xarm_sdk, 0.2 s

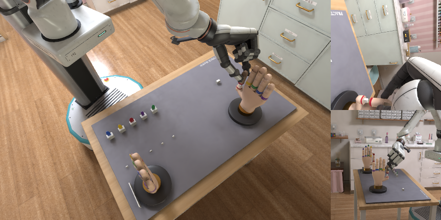R 799 216 896, 66 -13 -74, 21 98 2, 4, tips 21 48 176, 22 82 178, 10 64 89, -15 61 80, -31 59 72. Base. Camera 885 -257 1373, -38 37 -85, 79 61 -8
arm.set_servo_cartesian([799.5, 216.2, 896.3, 178.6, 41.9, 166.9])
arm.set_gripper_position(23)
arm.move_thumb(21.4, 48.3, 176.2)
arm.move_index(22.4, 82.4, 178.1)
arm.move_middle(9.6, 64.1, 89.0)
arm.move_ring(-14.8, 61.3, 79.6)
arm.move_little(-31.2, 59.2, 72.3)
base.move(0.0, 0.0, 0.0)

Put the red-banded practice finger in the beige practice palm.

arm.set_servo_cartesian([800.7, 217.2, 894.1, 178.0, 42.0, 166.8])
arm.set_gripper_position(0)
arm.move_thumb(23.4, 66.0, 169.9)
arm.move_index(25.4, 63.6, 171.3)
arm.move_middle(9.6, 64.0, 88.8)
arm.move_ring(-15.1, 61.8, 79.2)
arm.move_little(-30.2, 58.6, 72.7)
